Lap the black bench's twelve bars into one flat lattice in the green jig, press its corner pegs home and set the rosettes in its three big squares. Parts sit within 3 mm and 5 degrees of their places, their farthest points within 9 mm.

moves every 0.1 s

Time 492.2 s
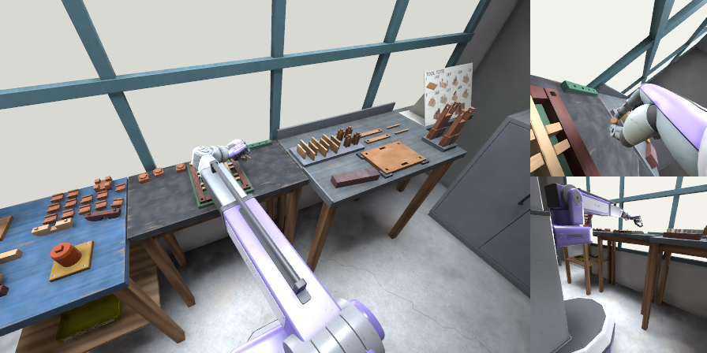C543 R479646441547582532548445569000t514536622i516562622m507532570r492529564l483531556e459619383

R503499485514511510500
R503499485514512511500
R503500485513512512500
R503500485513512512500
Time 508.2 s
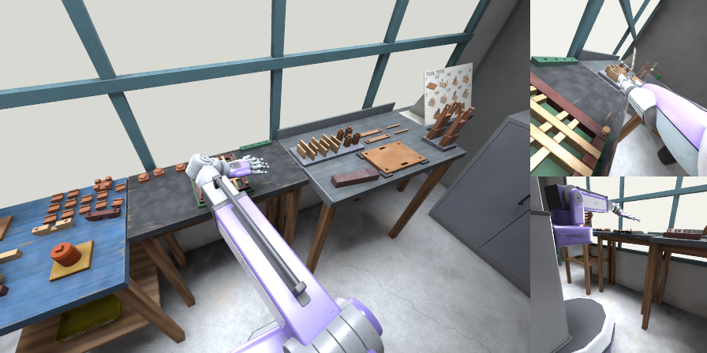C543 R481647409521594525581469549022t559603575i525637595m504642605r482639596l458618584e465611360

Rt495479512i491448529m499439518r502464520l502484512
Rt484466512i492428523m501409499r505415510l511447517
Rt472456503i497433508m503415473r508406484l518427499
Rt471461494i501459498m502452470r507431463l518433475
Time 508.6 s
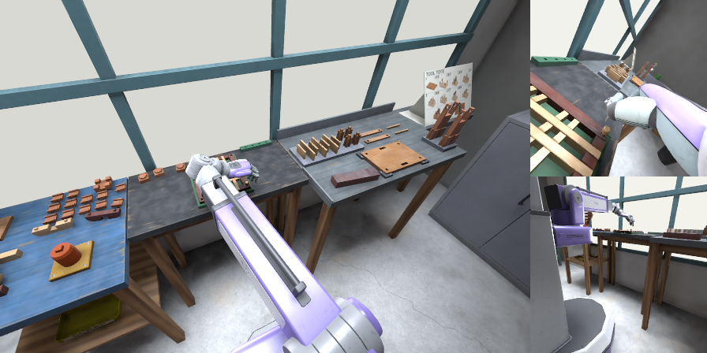C543 R481647409521594525581469549000t537565586i516562622m505547603r488548603l464552597e465611360

Rt480474496i502482497l518465471
Rt491489497i501494499m501494492l509489482
Rt498498498i500496499m501497493r501497494l502497493
R501503499t498498499i500499500l501499498
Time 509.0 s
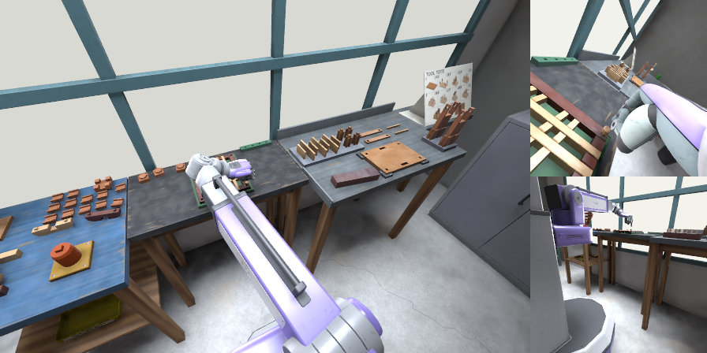C543 R481647409521594525581469549000t524547582i518552620m506537589r491532579l480532572e465611360

R500511499500500499500t498498499i500498499m500499497l500500498
R500515499t499498499l500500499
R500512500t499499498
R500507500i500498500
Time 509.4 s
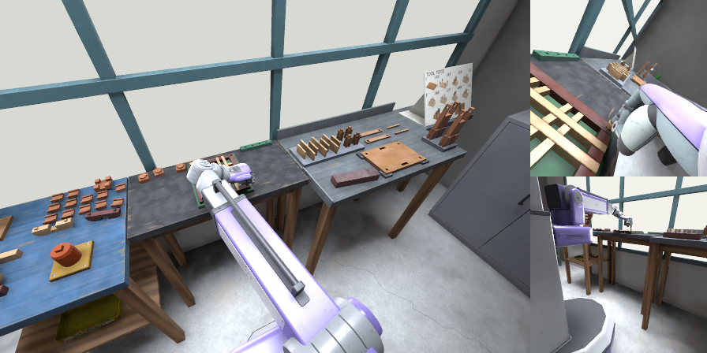C543 R481652409522594525581468549000t522545580i518550619m506536587r492531578l480532571e465615360

R500505499t499500499i500498499
R500505499i500498500
R500507499
R500508500i500499500
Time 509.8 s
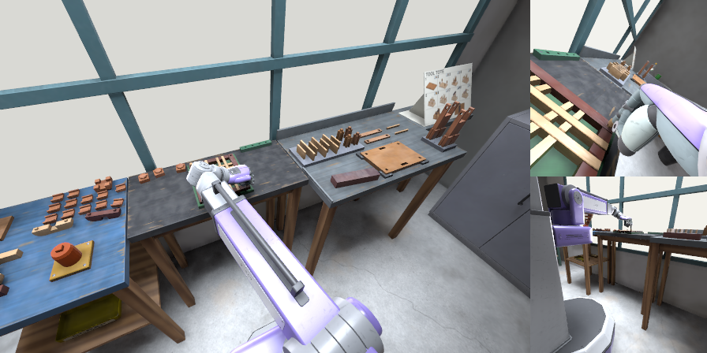C543 R483656405523594526581467548000t522544580i517552620m506536587r492531578l480532571e466619356

R500507500
hold
Ri501496499
hold
Ri501495498
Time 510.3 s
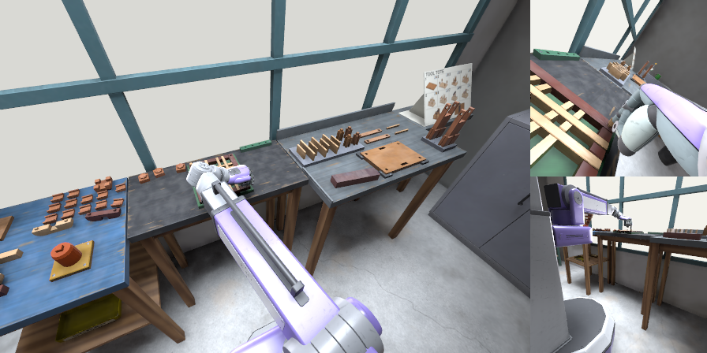C543 R483656405523594526581467548000t522544580i517553620m506536587r492531578l480532571e466619356

R500508500i501494498
R500509500
R499510500i501490497
R499511500
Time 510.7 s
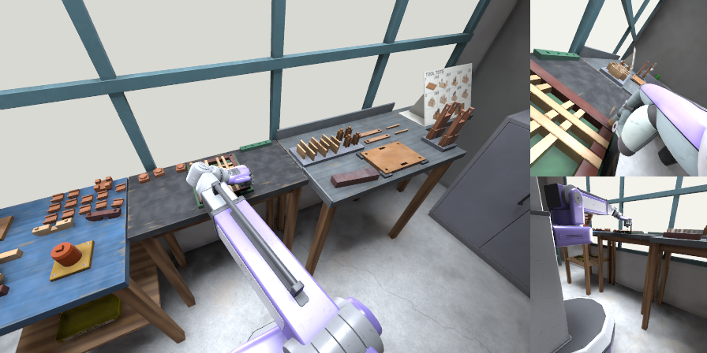C543 R483656405523594526581467548000t522544580i517555621m506536587r492531578l480532571e466620355

hold
Ri501491497
hold
Ri502490497
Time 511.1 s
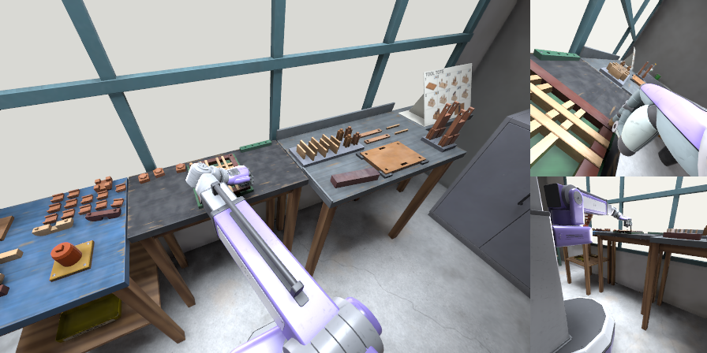C543 R483656405523594527581466548000t522544580i517554621m506536587r492531578l480532571e466620355

hold
Ri502489496
R500507501i501490496
R499506501i501489496
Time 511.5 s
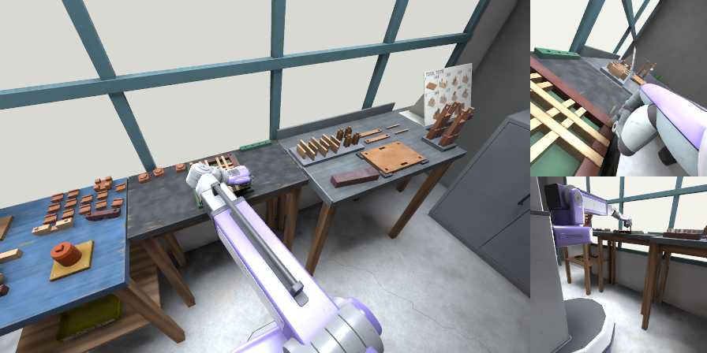C543 R483657405523594526581467548000t522544580i517552620m506536587r492531578l480532571e466620355

R498505500
hold
Ri502489496
Ri502490496
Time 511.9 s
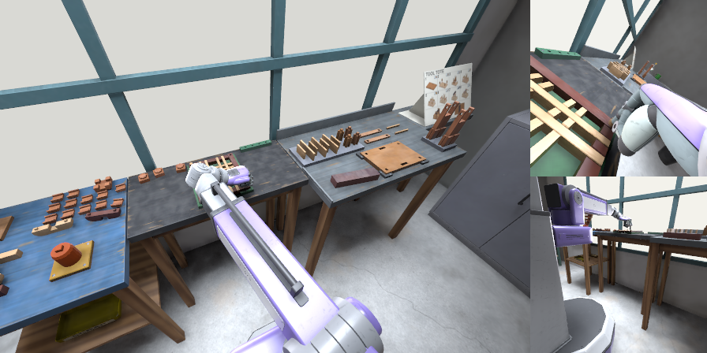C543 R482657405523594526581467548000t522544580i518549619m506536587r492531578l480532571e465620355

hold
hold
hold
Ri500499500
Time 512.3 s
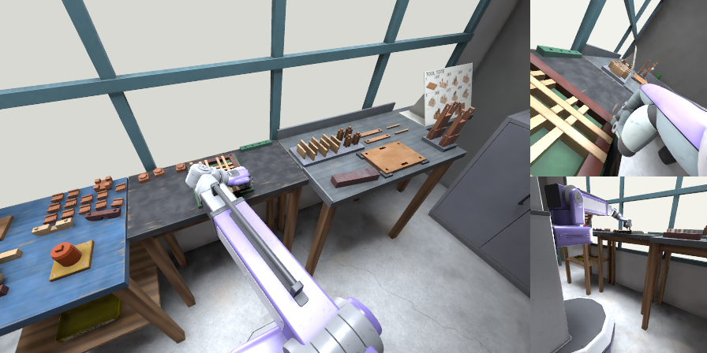C543 R480656409522594525581468549000t522544580i519544617m506536587r492531578l480532571e463618359

R501494500i499502501
R501484500
R502473500499497500500i499503501
R503464501496492501500i500503501
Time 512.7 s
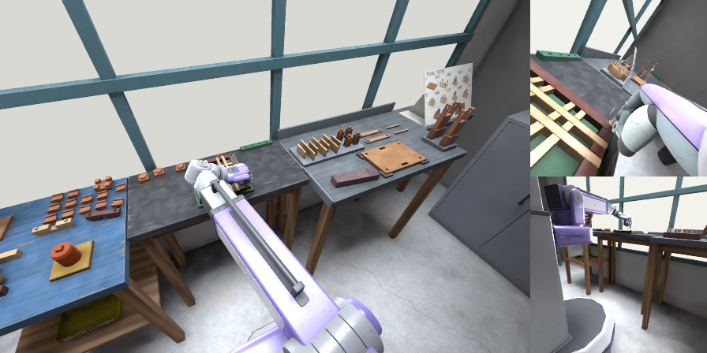C543 R480650409522594525580468550000t522544580i518547618m506536587r492531578l480532571e464614359

R504468502492485501500
R506482503488478502500
R507495504487474503500
R507498504487473505500
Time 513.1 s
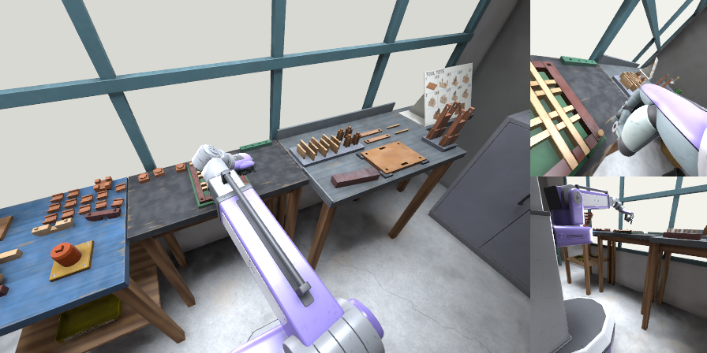C543 R481642410514598515564480574000t522544580i518549619m506536587r492531578l480532571e473603358

R507499504488474505500
R507499504490476506500
R506499504492479506500
R504499503495484505500
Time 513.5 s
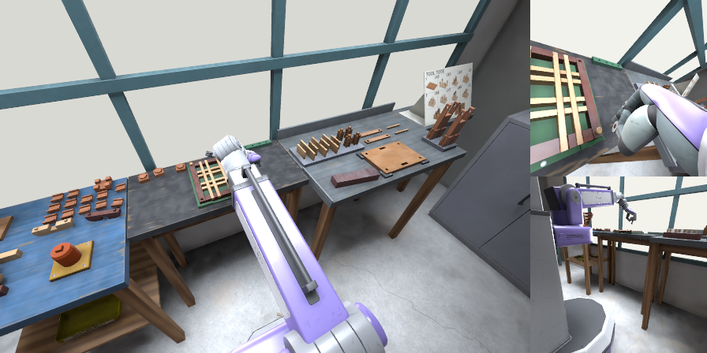C543 R483642411503600503536496593000t522544580i518549619m506536587r492531578l480532571e486598360

R503500501497490503500
R502500500
hold
hold
hold
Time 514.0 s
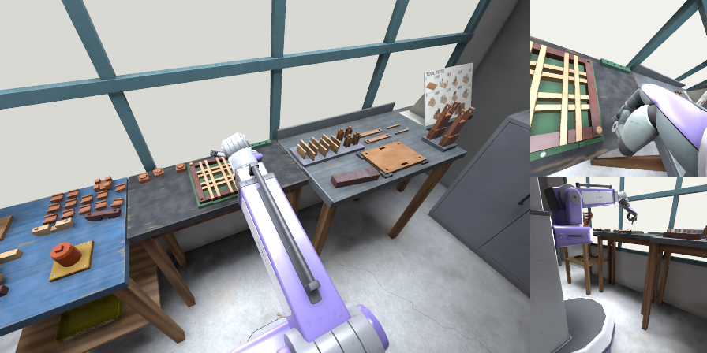C543 R483642411500600500527500596000t522544580i518549619m506536587r492531578l480532571e489598361

B497500500
B490500500
B479500500
B467500500
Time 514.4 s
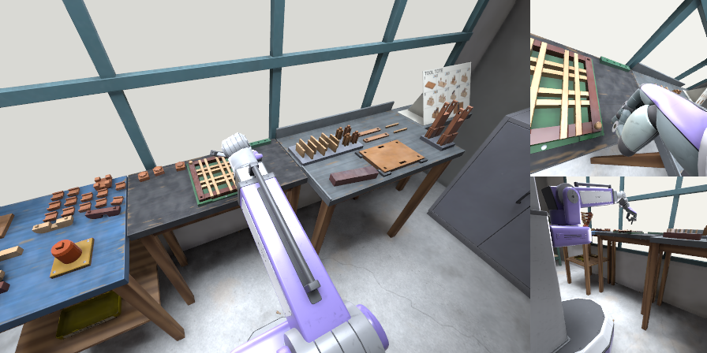C543 R487645405500600500528500596000t522544580i518549619m506536587r492531578l480532571e493600354

B457500500
B449500500
B442500500
B438500499
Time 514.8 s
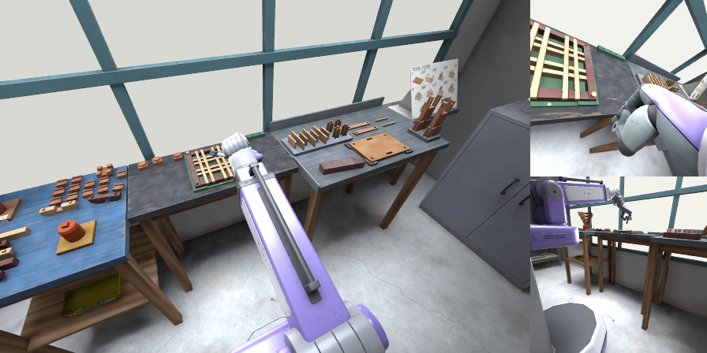C544 R487647402500600500526500597000t522544580i518549619m506536587r492531578l480532571e494602352

B434500499
B434500500
B436501500
B440501500
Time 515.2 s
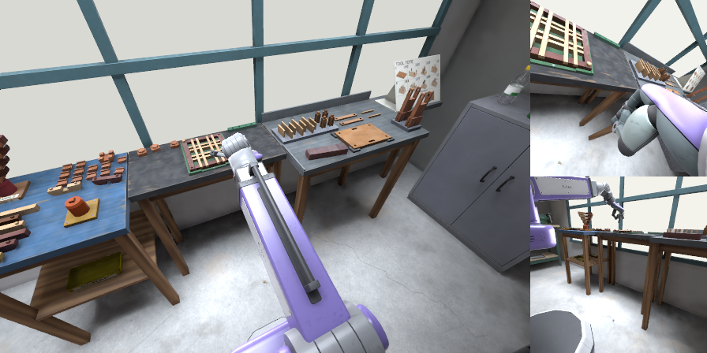C543 R485642406500600500528500596000t522544580i518549619m506536587r492531578l480532571e490598356

B444500500
B451500500
B460500499
B470500499
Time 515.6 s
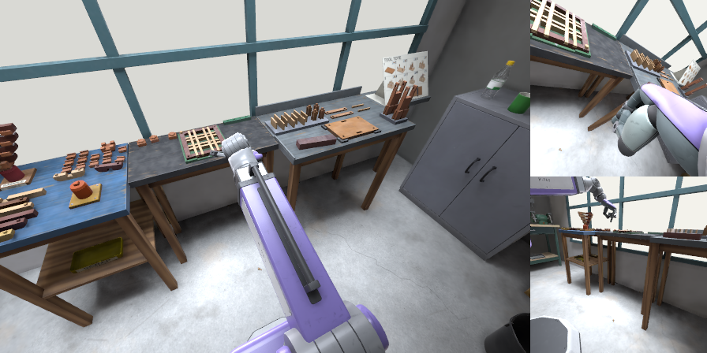C542 R485642409500600501527499596000t522544580i518549619m506536587r492531578l480532571e491597359

B482500500
B493500500
hold
hold
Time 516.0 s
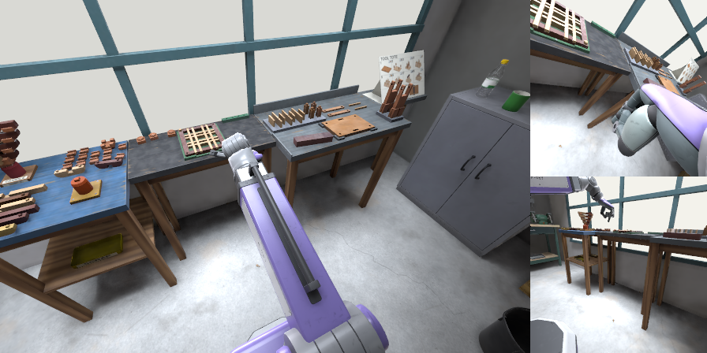C543 R487645411500600500528499596000t522544580i518549619m506536587r492531578l480532571e493600361

hold
hold
hold
R501502500
R501506500e500507500
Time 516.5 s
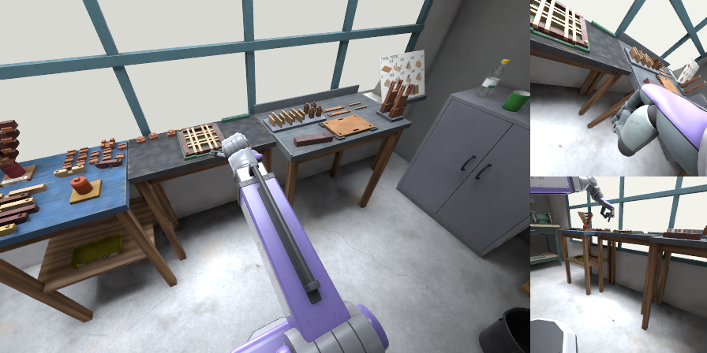C543 R487645411500600500528500596000t522544580i518549619m506536587r492531578l480532571e493601361

R501511500e500512500
R500516499e500517500
R500520499e499521500
R501525500e500525500
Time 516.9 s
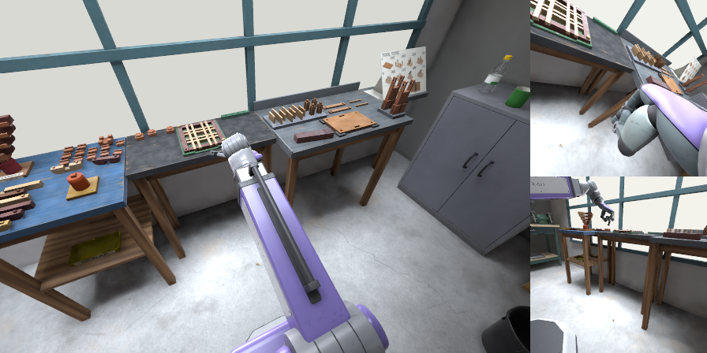C543 R485640412500600500527500596000t522544580i518549619m506536587r492531578l480532571e492595362

R501527500e500527500
R501526500e500526500
R501523500e500524500
R501523500e500523500
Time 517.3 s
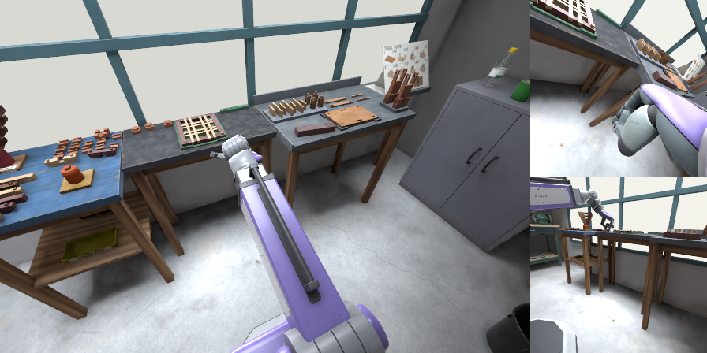C543 R485647409500600500527500596000t522544580i518549619m506536587r492531578l480532571e491602358

R501520499e500521500
R500518499e500519500
R500517500e500518500
R501520500e500521500
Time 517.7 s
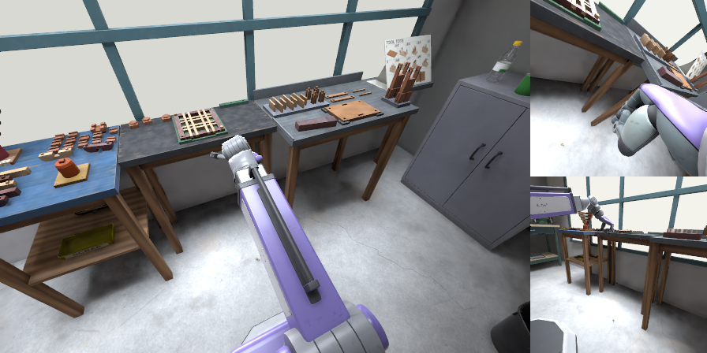C543 R484647410500600500527500596000t522544580i518549619m506536587r492531578l480532571e490603359

R501524500e500525500
R501525500e500525500
R500520500e500521500
R501519499e500520499
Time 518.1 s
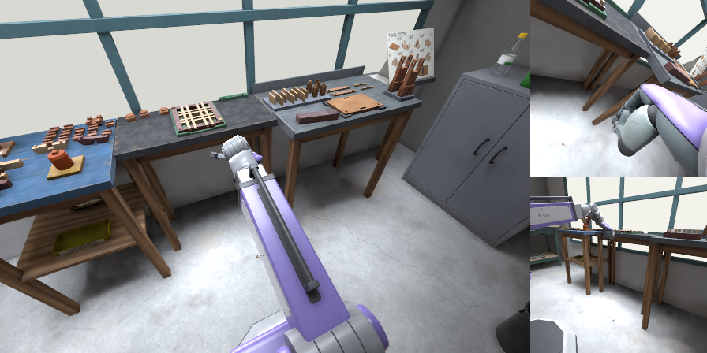C543 R484650409500600500528500596000t522544580i518549619m506536587r492531578l480532571e489606359

R501521499e500522499
R501523500e500524500
R500524500e500524500
R500522500e500522500
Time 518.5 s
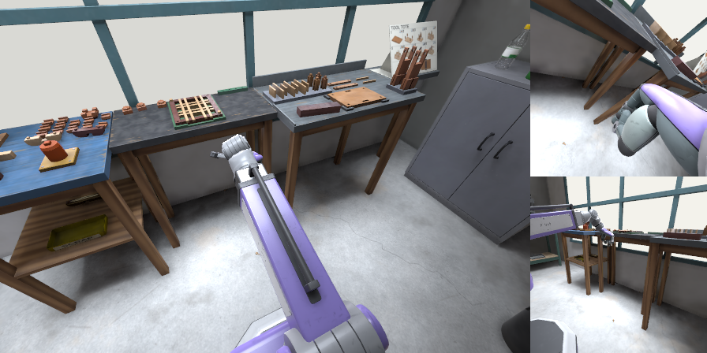C543 R482648406500600500528500596000t522544580i518549619m506536587r492531578l480532571e487604356

R501520500e500521500
R501521500e500522500
R501523499e500524500
R500520499e500521500
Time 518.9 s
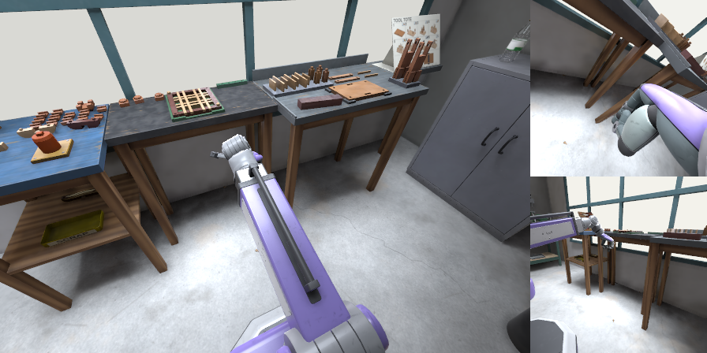C543 R484647409500600500527500596000t522544580i518549619m506536587r492531578l480532571e491603359

R500517500e500518500
R501514500e500516501
R501510500e501511500
R501505500
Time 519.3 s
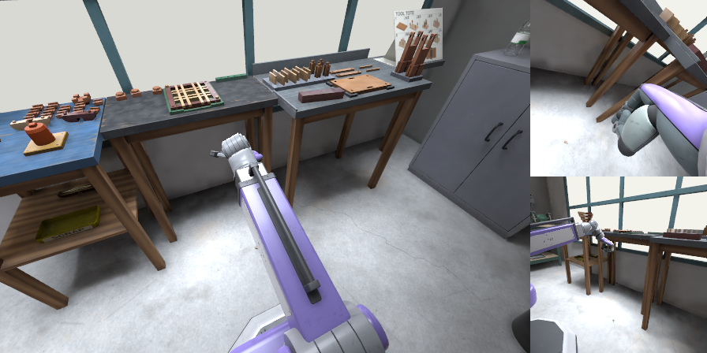C543 R483643408500600500526500596000t522544580i518549619m506536587r492531578l480532571e489599358

hold
hold
hold
R500503500e499503499
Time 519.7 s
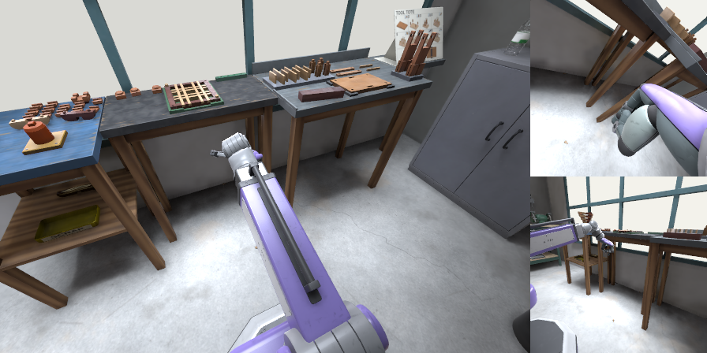C543 R485646410500600500528500596000t522544580i518549619m506536587r492531578l480532571e490601360

R500508500e500508500
R500513500e500514500
R501517499e500518499
R501522499e501523500
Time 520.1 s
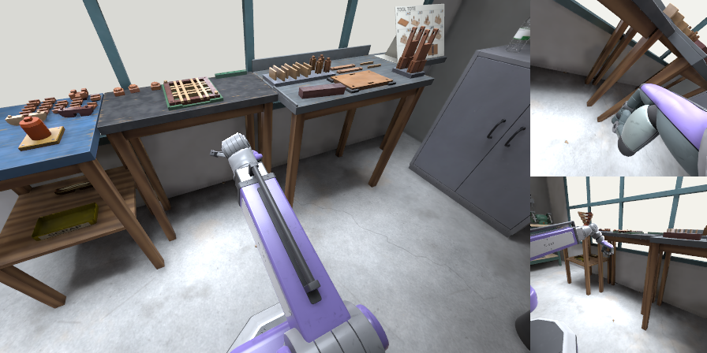C543 R480641408500600500528500596000t522544580i518549619m506536587r492531578l480532571e486597358

R501525500e500525500
R500525500e500525500
R500524500e500524500
R500524500e500524500
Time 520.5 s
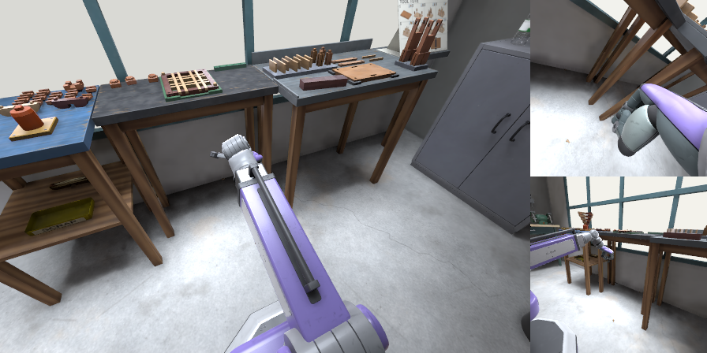C542 R484641412500600500528500596000t522544580i518549619m506536587r492531578l480532571e489597361

R501523500e500524500
R501522500e500523500
R501522499e500523500
R500520499e500520499
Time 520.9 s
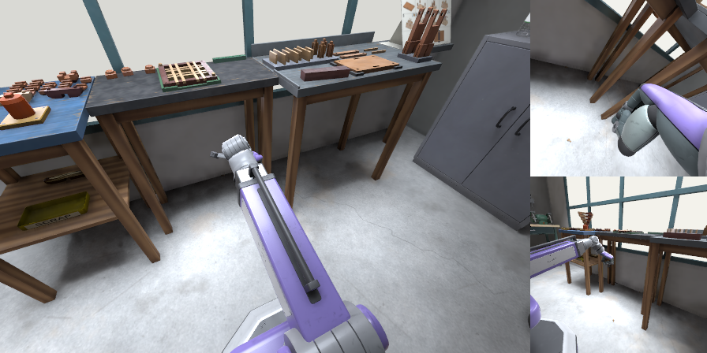C543 R481643407500600500527500596000t522544580i518549619m506536587r492531578l480532571e487600356

R500518500e500519500
R501520500e500521500
R501522500e500523500
R500522500e500523500
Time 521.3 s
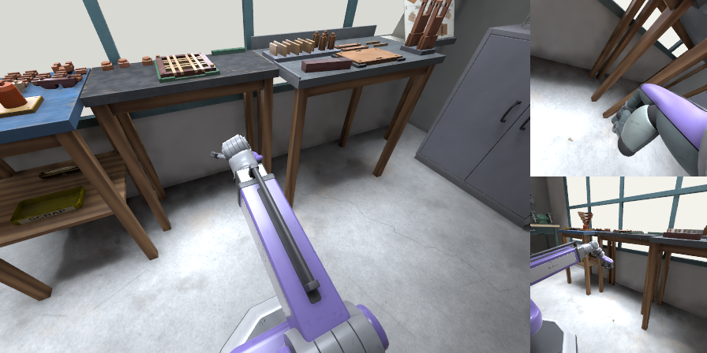C543 R483645409500600500528500596000t522544580i518549619m506536587r492531578l480532571e489601359

R500523500e500524500
R500524500e500524500
R501521500e500522500
R501522500e500522499
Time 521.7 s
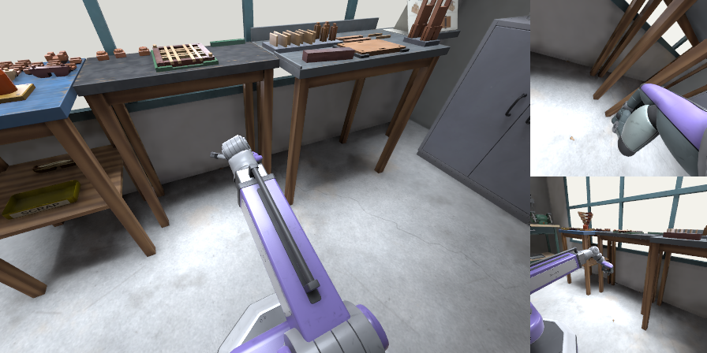C543 R482646414500600500528500596000t522544580i518549619m506536587r492531578l480532571e488601364

R501522499e501523500
R500521500e500521500
R500518500e500519500
R500519500e500520500
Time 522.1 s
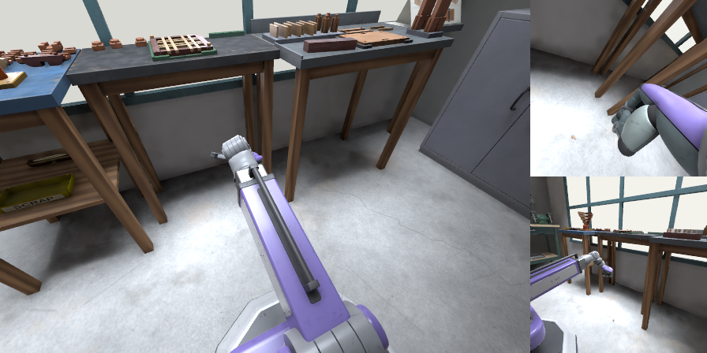C543 R487648409500600500527500596000t522544580i518549619m506536587r492531578l480532571e493603358

R500521499e500522500
R500519500e500520500
R501514500e500516500
R501510500
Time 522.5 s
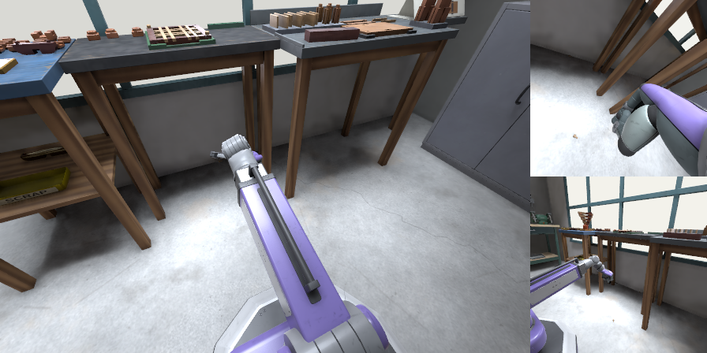C543 R483643408500600500527500596000t522544580i518549619m506536587r492531578l480532571e489599358

hold
hold
hold
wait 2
Rt499500505i499507502
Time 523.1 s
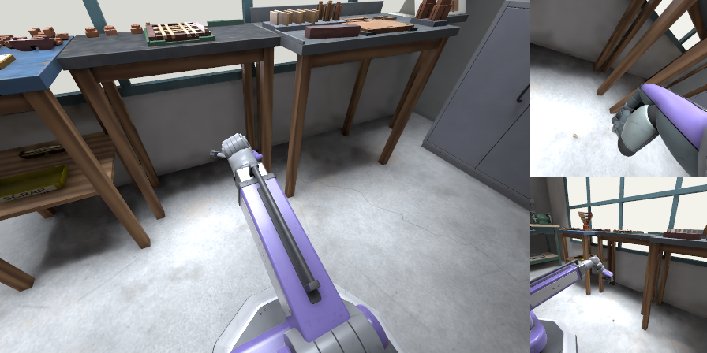C543 R484643407500600500528500596000t522544580i518549619m506536587r492531578l480532571e490598357

Rt497492524i497519504
Rt495469539i497538502l501500500
Rt494452535i498544498
Rt496453519l502500500
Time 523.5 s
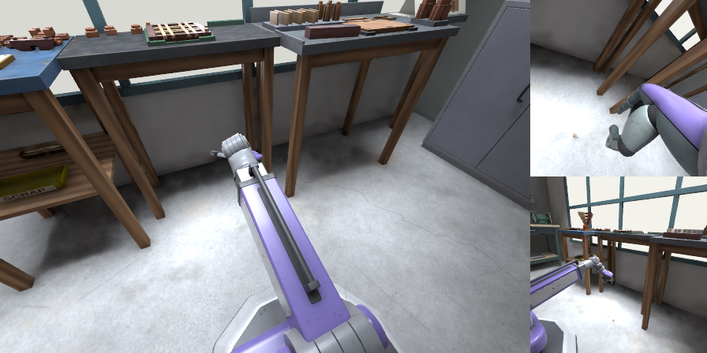C543 R484643407500600500528500596012t518530611i515577623m506536587r492531578l481532571e490598357

Rl501500500
Ri500508498
Rt500496500
R500500500t500502500i500498501
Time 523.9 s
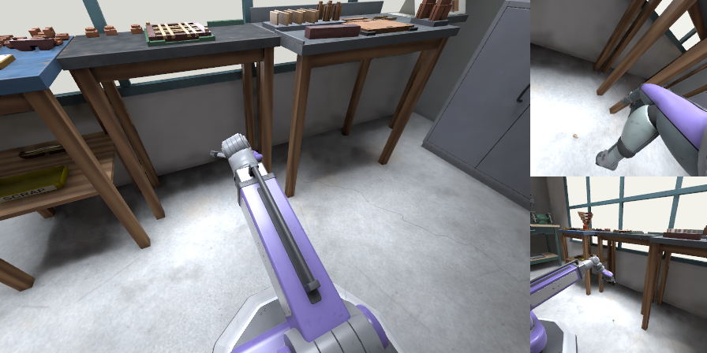C543 R484643407500600500528500596063t515491622i515603619m506536587r492531578l481532571e490598357

R501507500t500506500i500493502
R503516501t500509500i500490503
R505529502500501500500t500510500i500490503
R506539504t500511500i500491502
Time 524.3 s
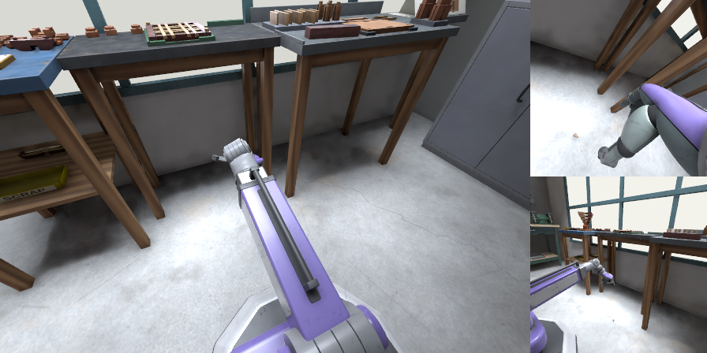C543 R485649408500600500528500596050t515499622i515593621m506536587r492531578l481532571e491603357

R508549504500502500500t500512500i500490502
R509554505t500510500i500490501
R509556505500502500500t500508500i500489501
R509556505500502500500t500506500i500489500
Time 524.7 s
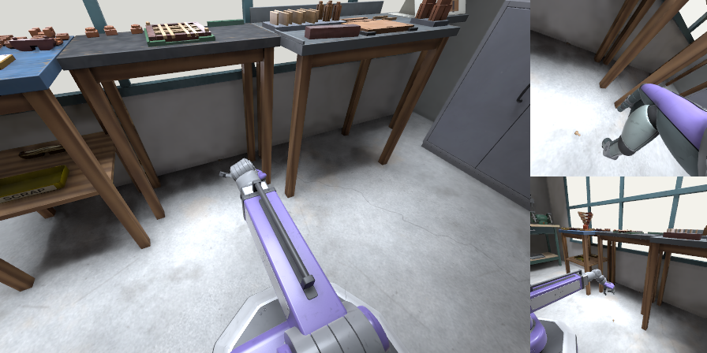C543 R489671410500600500530500595032t515512622i515581623m506536587r492531578l481532571e493621359

R509557504500502500500t500505500i500490500
R509557504t500505500
R509557505500502500500t500506500i500494500
R509556505t500508500i500495500
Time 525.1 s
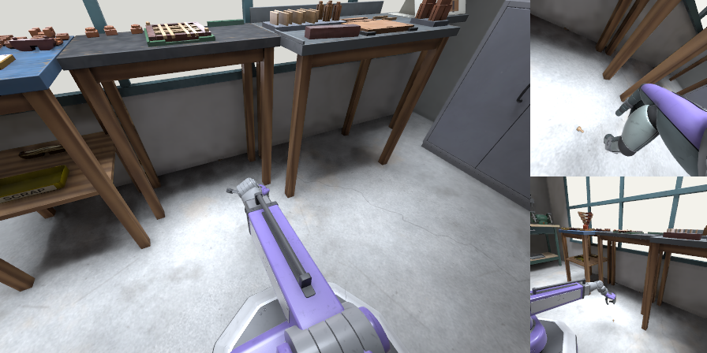C543 R492692412500600500532500595021t515517622i515571623m506536587r492531578l481532571e495640361

R509557505500502501500t500508500
R508557504501502500500t500504500
R508557505501502500500t500505500
R509556505500502500500t500504499i500496500m500500499
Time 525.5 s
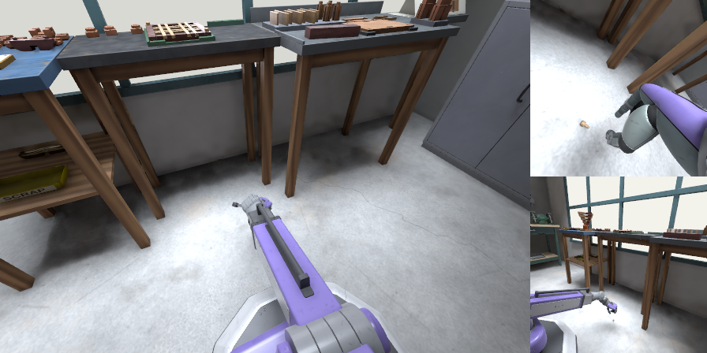C543 R496719414500600500535500594011t515525622i516567623m506536587r492531578l481532571e497660364

R509552504t500503500i499500500m500501500
R507547504500501500500m500501500
R505535503500501500500i500502500m500500501
R504525502
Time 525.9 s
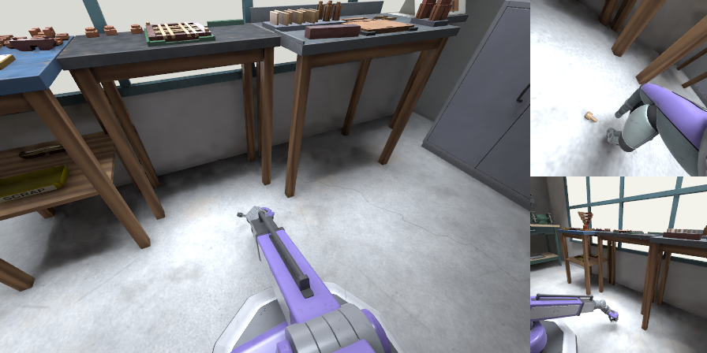C543 R498737415500600500537500593009t515528622i515567623m506537587r492531578l481532571e498676367

R502513501
hold
Rm500500499
hold
hold
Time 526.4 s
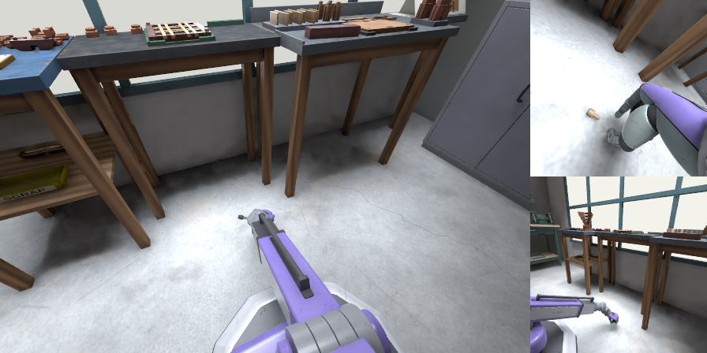C543 R499742416500600500537500593009t515528622i515567623m506536587r492531578l481532571e499679368

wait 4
R500500500
R500502500
R500504500
R500504500
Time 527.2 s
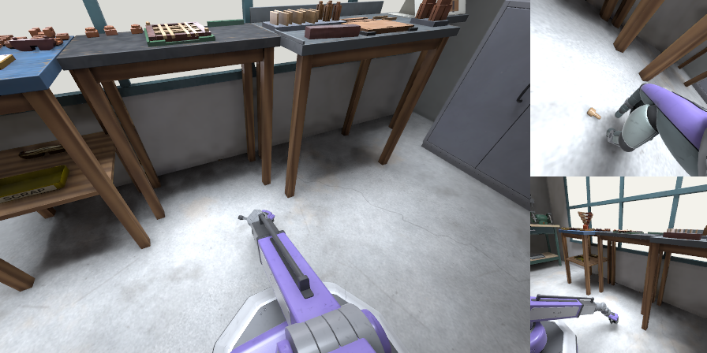C543 R499743416500600500537500593009t515528622i515567623m506536587r492531578l481532571e499680368

R500504500
R500504500
R500504500
R499504501
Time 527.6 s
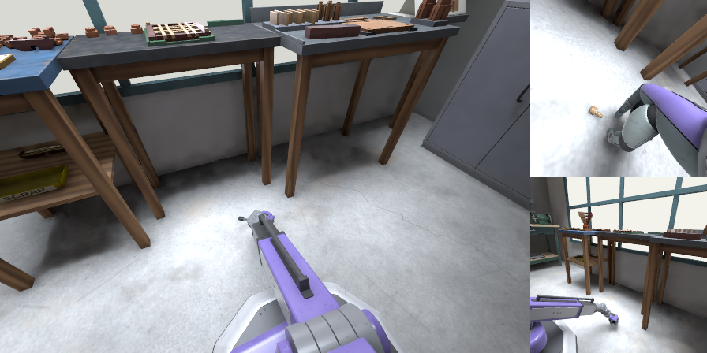C543 R499745416500600500537500593009t515528622i515567623m506536587r492531578l481532571e499682368

R499504501
R500504500
R500504499
R500504500
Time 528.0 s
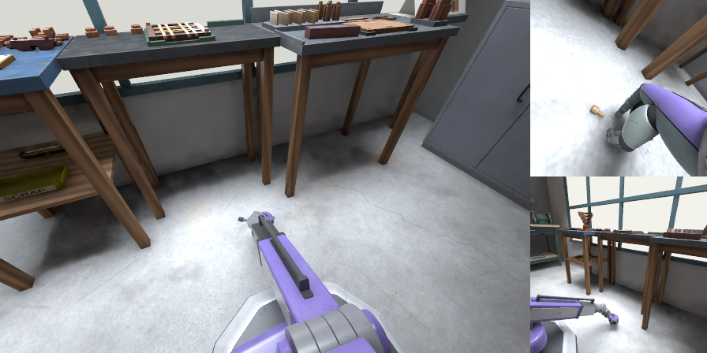C543 R499746416500600500537500593008t516528622i515567623m506536587r492531578l481532571e498683368

R500499500
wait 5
R500501500
R500502500
hold
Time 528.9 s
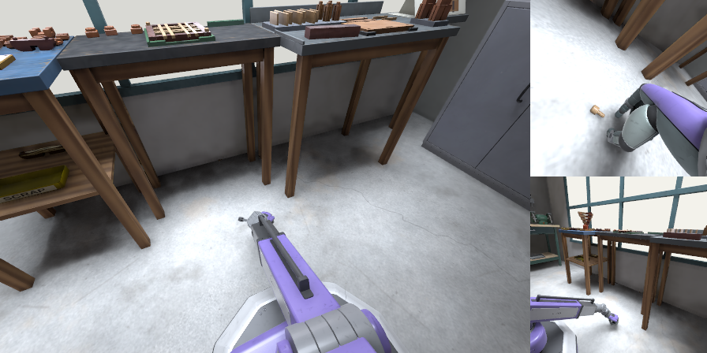C543 R499746416500600500537500593008t515528622i515567623m506536587r492531578l481532571e498683368

hold
R501494500
R499488500500501499500
R493485502498500493500
R487488505495500486500
